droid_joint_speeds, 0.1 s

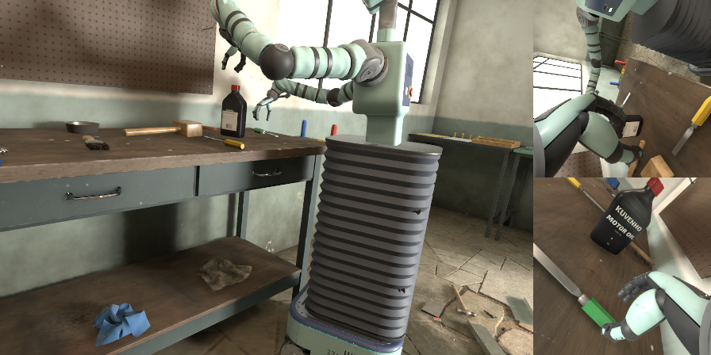R joints 57 42 -27 63 104 -86 -16, 616 -244 958, 0 0 -100, 56 83 0, 45, tips 13 10 105, 18 68 105, 4 68 105. L joints 48 70 -9 96 150 -111 -46, 474 300 1158, 45 -14 -88, 32 95 1, 46, tips 12 -10 104, 18 -68 105, 3 -68 105. Torso joints 285. Base. Camera -225 1388 1085, 42 -88 -23, -89 -45 9

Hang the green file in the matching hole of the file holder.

[-0.14, -0.12, -0.02, -0.06, -0.16, 0.21, -0.17, 0.43, 0.000, 0.000, 0.000, 0.000, 0.000, 0.000, 0.000, 0.000, 0.000, 0.00, 0.00, 0.00, 0.01, 0.00, 0.00, 0.00, 0.43, 0.000, 0.000, 0.000, 0.000, 0.000, 0.000, 0.000, 0.000, 0.000, 0.000, 0.000, 0.000, 0.00]
